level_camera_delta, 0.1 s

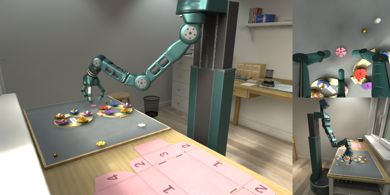R -317 359 1189, 1 100 0, 89 -1 -46, 63, tips 0 -40 146, 34 20 147, -35 20 146. Base. Camera 416, 0 28 96, 100 0 0

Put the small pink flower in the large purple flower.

R500500500499499501501t500500500i500500500m500500500
